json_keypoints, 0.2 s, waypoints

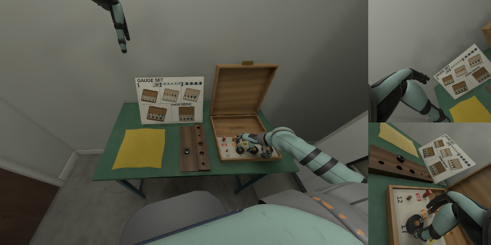R 313 -398 89, 0 0 -100, 92 38 0, 49, tips 12 7 105, 18 68 106, 3 68 106. L 486 41 544, 0 0 -100, -100 0 0, 81, tips 13 10 103, 18 -89 104, 3 -90 105. Base. Head -14 49. Camera 75 -21 657, 63 -16 -76, -25 -97 0
{"right": {"points": [313.1, -398.8, 208.6, 281.3, -411.6, 88.5, 345.2, -385.3, 88.7], "thumb": [12.3, 6.5, 104.7], "index": [18.2, 68.1, 105.7], "middle": [2.8, 68.4, 105.6]}, "left": {"points": [486.6, 40.8, 663.8, 436.0, 41.1, 543.9, 536.6, 41.0, 543.7], "thumb": [12.7, 10.3, 103.3], "index": [17.8, -89.0, 104.3], "middle": [3.4, -89.5, 105.3]}, "base": [0.0, 0.0, 0.000], "head": [-0.248, 0.851]}

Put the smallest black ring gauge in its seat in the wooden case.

{"right": {"points": [320.5, -374.7, 237.9, 281.3, -390.5, 117.9, 359.7, -358.0, 118.0], "thumb": [12.3, 0.5, 104.7], "index": [18.2, 77.9, 105.7], "middle": [2.9, 77.3, 105.6]}, "left": {"points": [486.4, 41.3, 663.9, 436.0, 41.5, 543.9, 536.6, 41.5, 543.8]}}
